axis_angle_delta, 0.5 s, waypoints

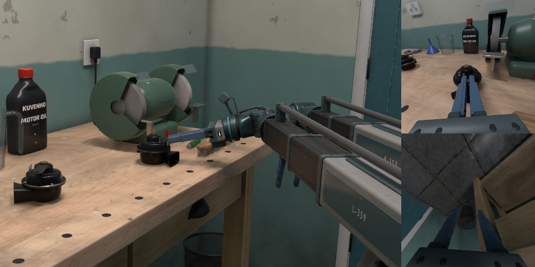R 486 -682 779, 20 -24 -95, 76 64 -1, 46. L 705 -359 947, 92 32 -24, 33 -94 2, 6. Camera 13 922 1289, 42 -88 -22, -90 -44 4

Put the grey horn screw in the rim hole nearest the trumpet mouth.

right position: 0.0 0.0 -0.5
left position: 0.0 0.0 -0.6; rotation: -0.32 0.95 -0.04 0.1; gripper: 0.5
